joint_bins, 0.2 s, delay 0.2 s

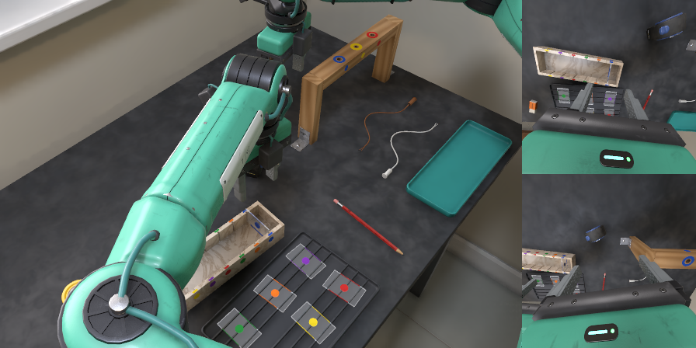R joints 97 49 -88 93 -85 97 -136, 625 -300 214, 0 0 -100, 0 -100 0, 110. L joints 94 4 -92 83 -86 88 -119, 565 -103 155, 0 0 -100, -30 -95 0, 60. Torso joints 565. Camera 288 342 776, 34 -57 -75, -86 -51 0

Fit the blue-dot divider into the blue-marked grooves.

done
